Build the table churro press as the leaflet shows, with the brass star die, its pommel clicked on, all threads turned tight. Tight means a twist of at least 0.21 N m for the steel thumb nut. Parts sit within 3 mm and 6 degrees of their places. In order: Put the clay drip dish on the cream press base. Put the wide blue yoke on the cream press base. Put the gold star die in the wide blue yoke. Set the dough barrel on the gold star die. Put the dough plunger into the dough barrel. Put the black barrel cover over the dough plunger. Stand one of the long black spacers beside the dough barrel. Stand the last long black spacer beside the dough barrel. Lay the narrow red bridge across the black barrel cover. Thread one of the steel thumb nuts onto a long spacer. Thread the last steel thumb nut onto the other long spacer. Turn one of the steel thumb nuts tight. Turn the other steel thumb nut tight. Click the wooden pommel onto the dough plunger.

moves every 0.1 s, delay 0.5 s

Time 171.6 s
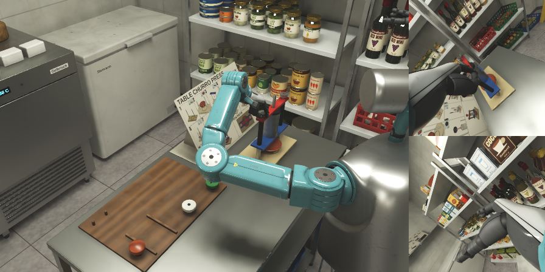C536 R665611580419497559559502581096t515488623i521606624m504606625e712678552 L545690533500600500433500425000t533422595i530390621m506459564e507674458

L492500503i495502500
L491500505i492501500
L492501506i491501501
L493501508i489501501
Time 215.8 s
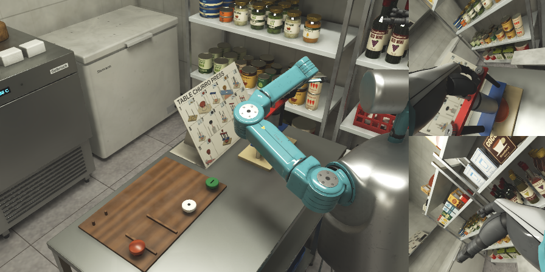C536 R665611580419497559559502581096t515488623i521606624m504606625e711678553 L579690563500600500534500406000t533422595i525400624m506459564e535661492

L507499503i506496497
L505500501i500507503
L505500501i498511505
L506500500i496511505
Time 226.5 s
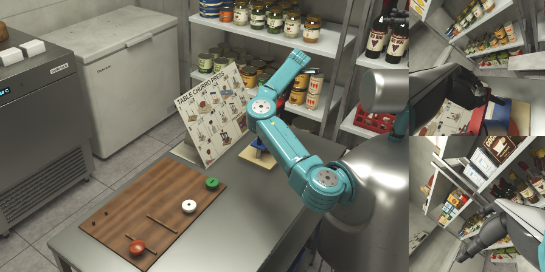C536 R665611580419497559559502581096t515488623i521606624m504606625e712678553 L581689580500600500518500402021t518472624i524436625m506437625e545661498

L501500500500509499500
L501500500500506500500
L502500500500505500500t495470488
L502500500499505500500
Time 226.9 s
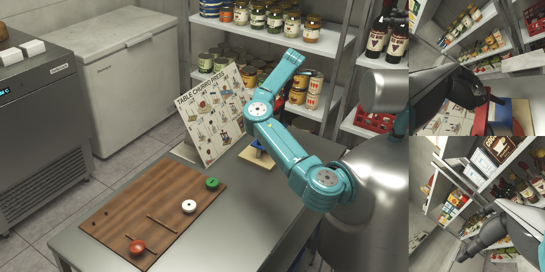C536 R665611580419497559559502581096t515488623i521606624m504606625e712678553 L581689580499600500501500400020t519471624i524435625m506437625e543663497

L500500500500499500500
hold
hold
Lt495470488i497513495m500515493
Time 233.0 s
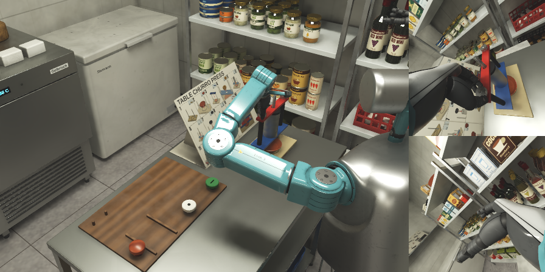C536 R665611580419497559559502581096t515488623i521606624m504606625e712678552 L554689547499600500487500401021t518472624i524435625m506438625e512669468

L503500499500505500500
L503500499500505500500
L504500499500505500500
L503499499499505499500
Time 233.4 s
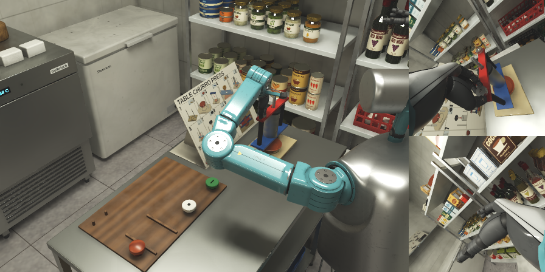C536 R665611580419497559559502581096t515488623i521606624m504606625e712678552 L554690547500600500476500403019t516471624i524434625m506440625e512670468

L503499499499505499500
L504500499500505500500
L504500498500505500500t499471489i497518494m500510496
L504499498500505500500
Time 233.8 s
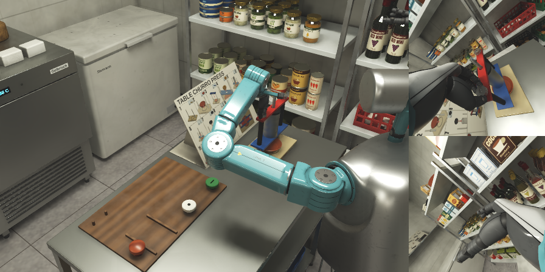C536 R665611580419497559559502581096t515488623i521606624m504606625e712678552 L554690547499600500470500405019t517471624i524434625m506440624e512671468

L504500499500505500500
L504500499500505500500
L504500498499505500500
L504500498499505500500
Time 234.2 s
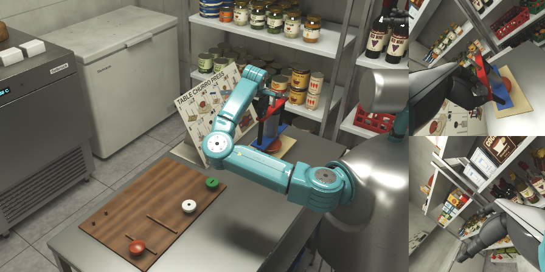C536 R665611580419497559559502581096t515488623i521606624m504606625e712678552 L554690547500600500465500406019t517471624i524434625m506440624e512671468

L504500498500505500500t498471489
L504500498500507500500
L504500498499510500500
L501499499500498500500
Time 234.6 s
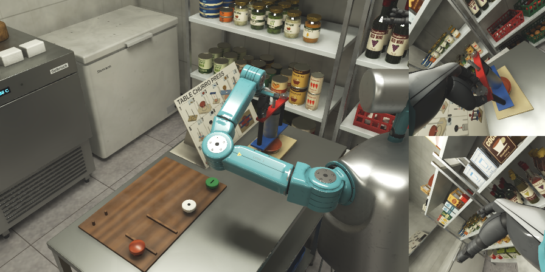C536 R665611580419497559559502581096t515488623i521606624m504606625e712678552 L554689547500600501460500409019t517471624i524434625m506440625e512672468

hold
L501500499
hold
L501500499500501500500
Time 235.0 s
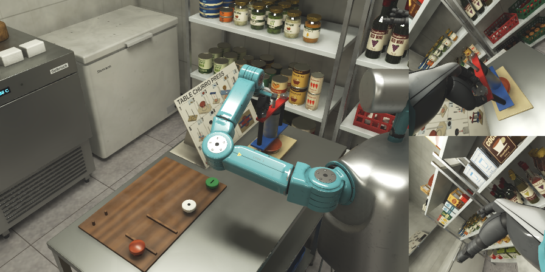C536 R665611580419497559559502581096t515488623i521606624m504606625e712678552 L554689547499600501454500411019t516471624i524434626m506440625e512672468

hold
L501500499500504500500
L501500499500507500500
L501500499499508500500
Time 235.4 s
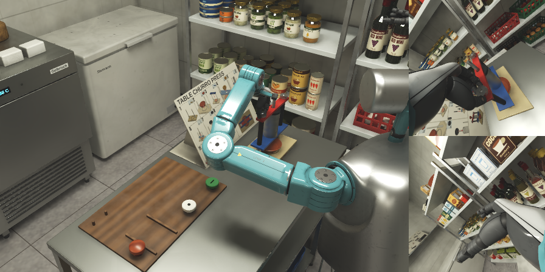C536 R665611580419497559559502581096t515488623i521606624m504606625e712678552 L554689547499600501456501410019t515471624i524434626m506440625e512672468

L501500499499507500500
L502499498500506500500t506477491i497520493
L502499498500504500500
L503499498499503500500t508474490i496524492m499512496
L503499497499503500500t510478491i496524491
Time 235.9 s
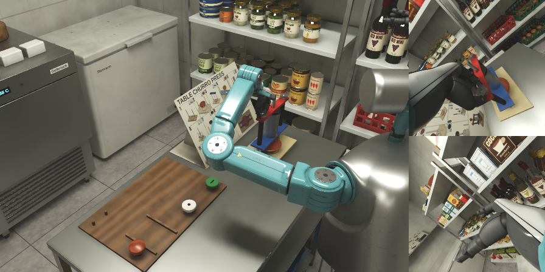C536 R665611580419497559559502581096t515488623i521606624m504606625e712678552 L554689547499600501451501413017t513469623i524434626m506440625e512673468

L503499496500503500500
L502499496499503501500t514478492i497525491
L502499495499505501500
L502500495499507500500t515477491i497526490m500508496
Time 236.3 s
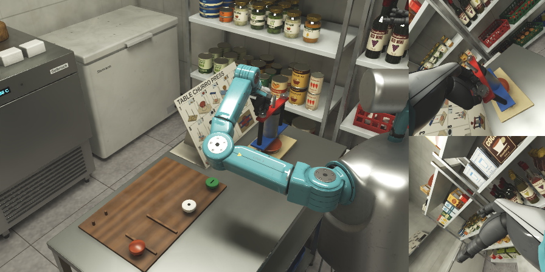C536 R665611580419497559559502581096t515488623i521606624m504606625e712678552 L553690548500600501445501417008t507462621i524435625m506445623e513673469

L503500495499508500500
L503500496499507500500
Lt510476489i504521493m499509495
L505500495499502500500
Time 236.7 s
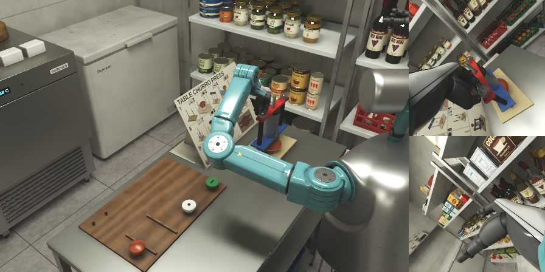C536 R665611580419497559559502581096t515488623i521606624m504606625e712678552 L553689548499600501442501419005t506461621i522435626m506447624e513673470

hold
hold
L505500492
L501499498500500500500
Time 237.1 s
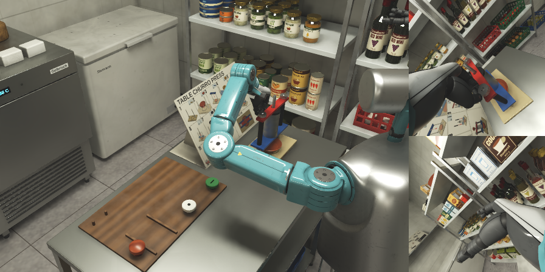C536 R664611581419497559559502581096t515488623i521606624m504606625e712678552 L553689548500600502435501424002t510461622i516437625m506450622e514673471

Lt508480491
Li499520493m502510495
Lt507480491
Lt507481491m501511494
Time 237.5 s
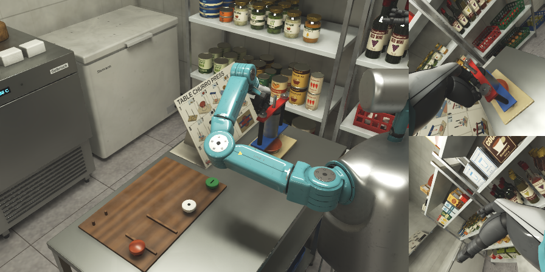C536 R665611581419497559559502581096t515488623i521606624m504606625e712678552 L553689549500600502435501424000t510457621i521438626m504449623e514673471

L503499494t505489495i500512495m498506496
Lt503508501i502497498m498491500
Lt503524503i502488499m499481501
Lt503526504i501486500m500481502
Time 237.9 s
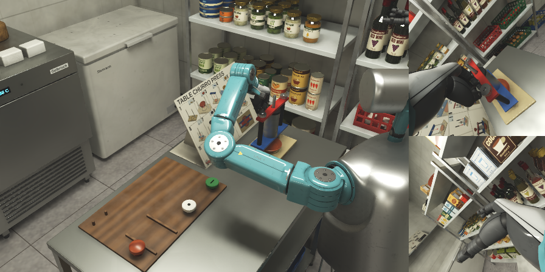C536 R665611581419497559559502581096t515488623i521606624m504606625e712678552 L552689550500600503435502424000t512456621i521440626m506448624e514674472

Lt505526503i501487500m499483502
Lt502513501i500493500
Lt500503500i500499500m499496500
Lt499497500
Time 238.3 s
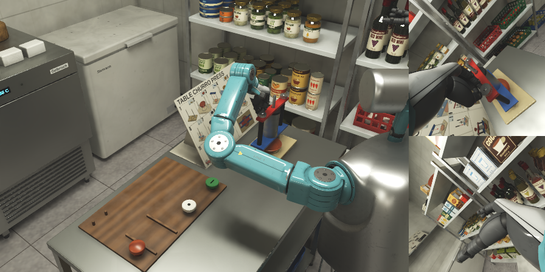C536 R665611581419497559559502581096t515488623i521606624m504606625e712678552 L552689550499600503435502424002t512458621i523437625m507445624e514673472

hold
Lt500497500
hold
hold
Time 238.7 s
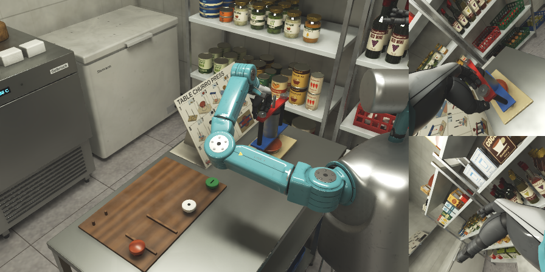C536 R665611580419497559559502581096t515488623i521606624m504606625e712678552 L553689548500600502435501424046t516485625i524423625m507425626e514674471

L502491497499501500500
L504483497
L504481506499498500500
L504484516499493500500
L505491523500488500500
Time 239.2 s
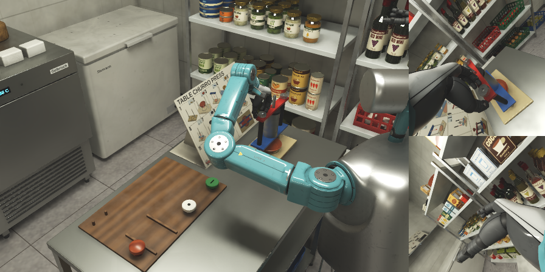C536 R665611580419497559559502581096t515488623i521606624m504606625e712678552 L553689548500600502435501424042t515481624i524425625m506425626e514674471

L507496525500483500500
L510499524500481500500
L513500520500481500500
L517501514501481501500
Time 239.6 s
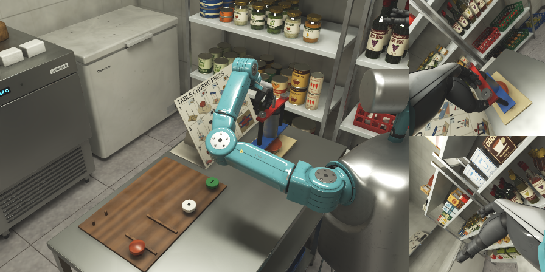C536 R665611580419497559559502581096t515488623i521606624m504606625e712678552 L554684548500600501435500424041t515481624i524425625m506425626e515670473

L520500508501481500500
L523500503500481500500e508490507
L524500501500481500500e509489507
L523501503500482500500e512490510
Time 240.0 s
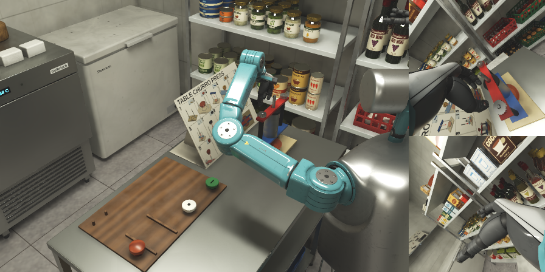C536 R665611580419497559559502581096t515488623i521606624m504606625e712678552 L557681558500600499453499412041t515481624i524425625m506425626e521667480

L520501508500482499500
L517502514500481499500
L515501518500481500500
L513501521500481500500
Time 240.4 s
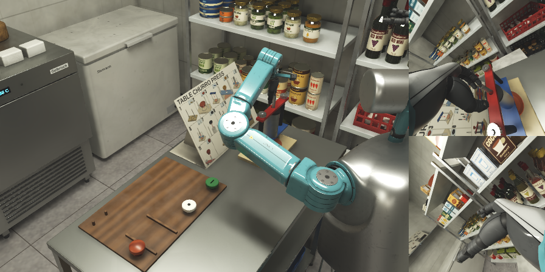C536 R665611580419497559559502581096t515488623i521606624m504606625e712678552 L566681562500600500480499402041t515481624i524425625m506425626e525663484

L512501523500482500500
L511502525500485500500
L510505524500490500500
L507509516501495500500
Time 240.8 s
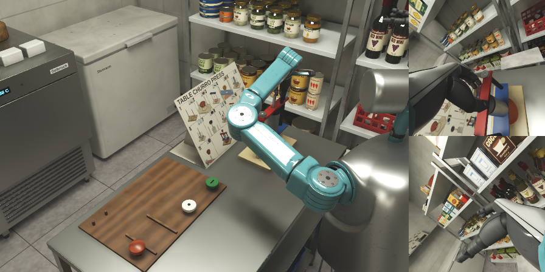C536 R665611580419497559559502581096t515488623i521606624m504606625e712678553 L574682565500600499507499400041t515481624i524425625m506425626e531659489

L503512507
L500512502
L499511500500500500500
L500508500
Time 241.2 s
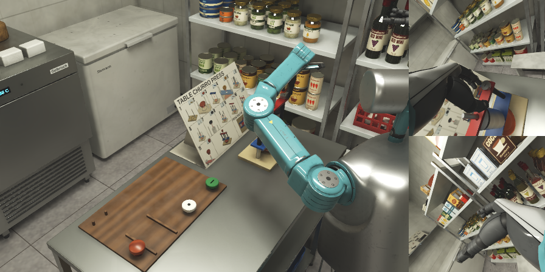C536 R665611580419497559559502581096t515488623i521606624m504606625e712678553 L580682574501600499532498405041t515481624i524425625m506425626e544657497

L500506500
L500504500
hold
hold
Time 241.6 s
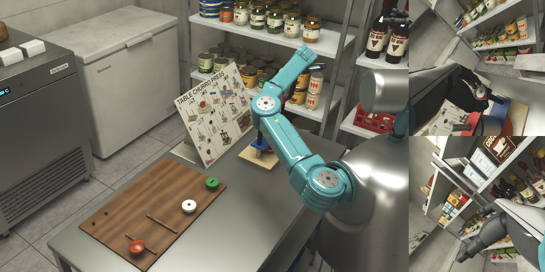C536 R665611580419497559559502581096t515488623i521606624m504606625e712678553 L582687579501600499536499407041t515481624i524425625m506425626e548659499

hold
L498499503500500501500
L497498505501500501500
L498499504
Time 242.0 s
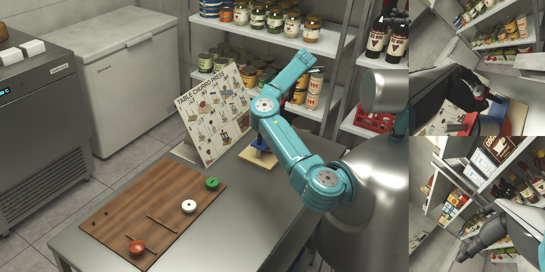C536 R665611580419497559559502581096t515488623i521606624m504606625e712678553 L582690579501600499536499407041t515481624i524425625m506425626e548660499

hold
hold
L500500500
Lt500497500i500503500m500503500
Lt500495500i500505500m500505500
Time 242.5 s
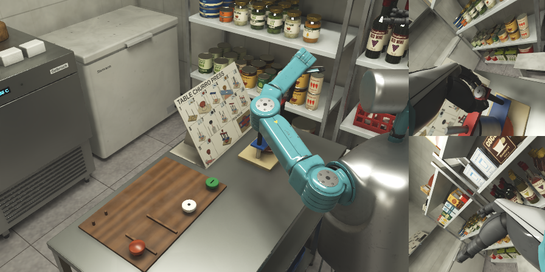C536 R665611580419497559559502581096t515488623i521606624m504606625e712678553 L581689580500600500536500407041t515481624i524425625m506425626e548660499

Li500505500m500505500
Lt500495500i500505500m500505500
Lt500496500i500505500m500505500
Lt500496500i500505500m500505500
Lt500495500i500505500m500506500
Lt500499500i500501500m500506500
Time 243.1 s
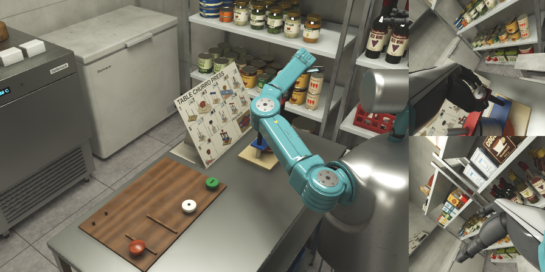C536 R665611580419497559559502581096t515488623i521606624m504606625e712678553 L581689580500600500536500407037t515479625i524427625m506427626e548660499

Lt501489497i499506498m500505498
Lt502477492i498511496m499510495
Lt503472489i498514495m499512493
L500500500500505500500t503473490i498513496
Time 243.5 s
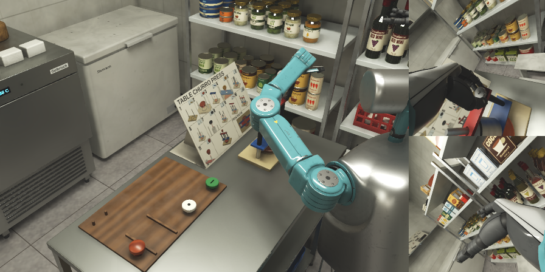C536 R665611580419497559559502581096t515488623i521606624m504606625e712678553 L581689580500600500536500407027t515475625i524433626m506433626e548660499

L500499500500509500500t504471489i498514495m500514494e494497496
L500499500500511500500t504470488i497515495
L500499500500512500500
L500499500500511500500t502470488
L501499500500510500500
L501499500500509500500
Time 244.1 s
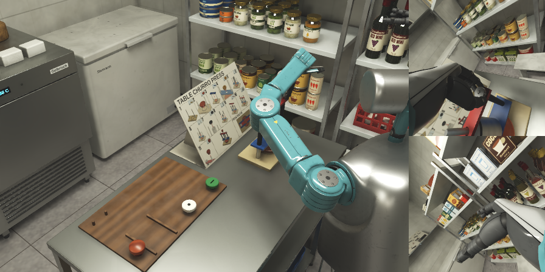C536 R665611580419497559559502581096t515488623i521606624m504606625e712678553 L581689580500600500534500406021t515471624i524436625m506435625e548660499

L501499500500508500500t499471488
L501499500500508500500
L502499500500507500500t496471489
L502499500500505500500
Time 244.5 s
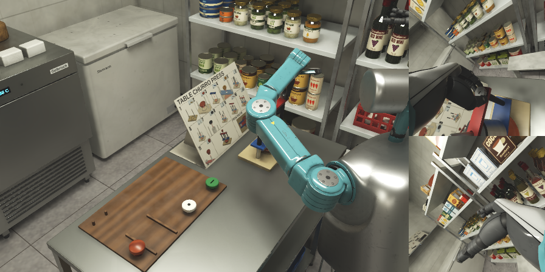C536 R665611580419497559559502581096t515488623i521606624m504606625e712678552 L581689580500600500518500402021t518471624i524435625m506436625e545660498

L502499500500504500500
hold
L502499500500503500500t494471488
hold
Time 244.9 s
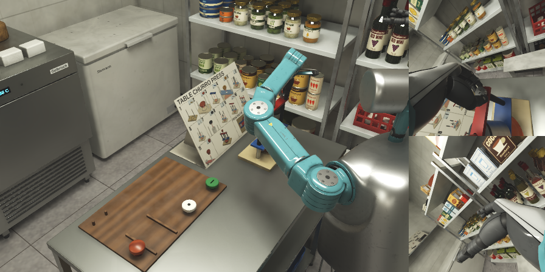C536 R665611580419497559559502581096t515488623i521606624m504606625e712678552 L580689580500600500507500400020t520471624i524435625m506437625e543662497

L502499500500503499500
L502499500500503499500
L502499500500503500500t492471488
L502499500500503500500
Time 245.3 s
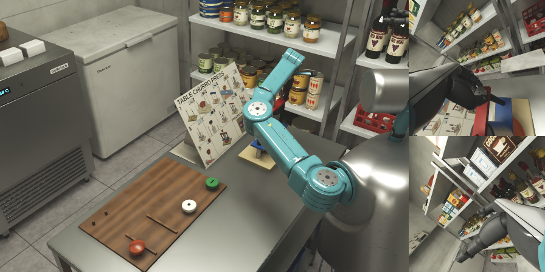C536 R665611580419497559559502581096t515488623i521606624m504606625e712678552 L580689580499600500502500400020t520471624i523435625m506437625e543662497

L502499500500503500500
L501499500500503500500
hold
L501499500500502500500
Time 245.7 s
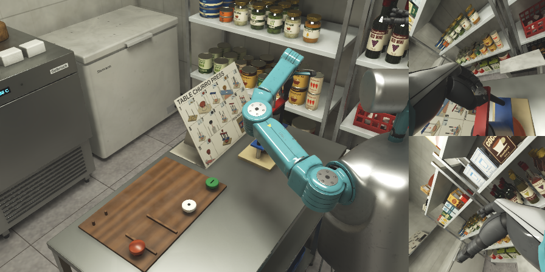C536 R665611580419497559559502581096t515488623i521606624m504606625e712678552 L580689580500600500499500400020t520471624i523435625m506437624e543662497

Lt492471488m500512495
hold
hold
Lt495485496i499508498m500506498
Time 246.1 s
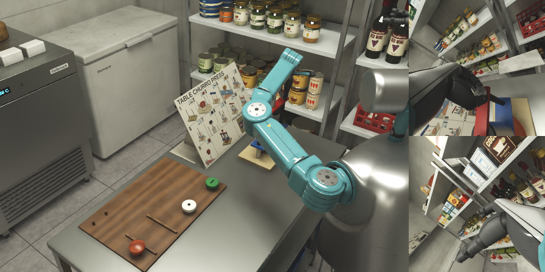C536 R665611580419497559559502581096t515488623i521606624m504606625e712678552 L581689580500600500496500400020t518471624i523435625m506436625e542663497

Lt501500500i500501500m500501500
Lt501501500i500499500m500499500
Lt501501500i500498500m500498500
Lt500501500i500498500m500498500
Lt500502500i500497500m500497500
Lt498508500i500492500m501491500
L500499500i500494500m501490500
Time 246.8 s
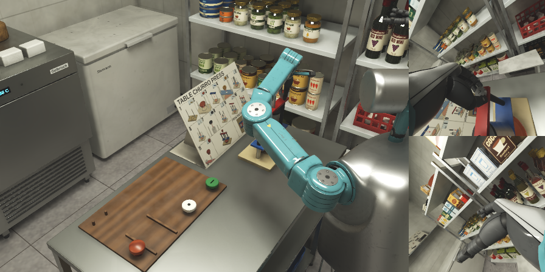C536 R665611580419497559559502581096t515488623i521606624m504606625e712678552 L581689580500600500495500400022t518472624i524434625m506436625e542663497

L500492500t497506500i500495500m501493500
L499484499t498502500m500498500
L498482492m500501500
L495485482500499500500
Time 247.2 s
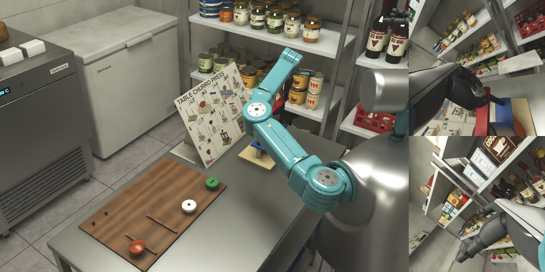C536 R665611580419497559559502581096t515488623i521606624m504606625e712678552 L581689580500600500494500400027t519474624i524432626m506433625e542663497

L490491470500498500500
L484497463500497500500
L475500468500496500500e468501474
L469500477500496499500
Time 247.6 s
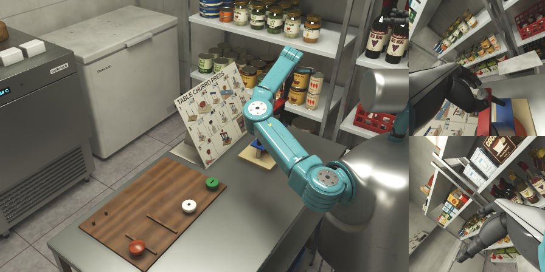C536 R665611580419497559559502581096t515488623i521606624m504606625e712678552 L581686580500600500494500400042t516481624i524425626m506424625e543661497

L466500483499496499500
L466501482499496500500
L472501473499496500500
L479501464500497500500
